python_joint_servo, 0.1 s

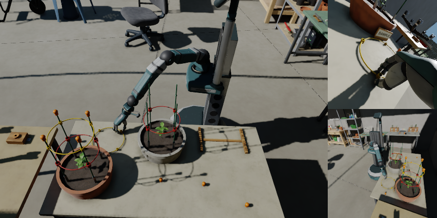R joints -45 65 70 5 6, 556 531 656, -1 8 -100, 76 65 5, 24, tips 15 27 124, 24 67 126, 6 66 126. Torso joints 485. Base. Camera 132 1502 1911, 9 -70 -71, -99 -15 2
arm.servo_j([-0.794, 1.128, 1.225, 0.093, 0.111])
arm.gripper.move(0.024)
arm.move_thumb(0.015, 0.027, 0.124)
arm.move_index(0.024, 0.067, 0.126)
arm.move_middle(0.006, 0.066, 0.126)
torso.move(0.485)
base.move(0.000, 0.000, 0.000)

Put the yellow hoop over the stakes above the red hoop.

arm.servo_j([-0.794, 1.130, 1.225, 0.089, 0.112])
arm.gripper.move(0.023)
arm.move_thumb(0.015, 0.030, 0.124)
arm.move_index(0.024, 0.064, 0.125)
arm.move_middle(0.006, 0.063, 0.125)
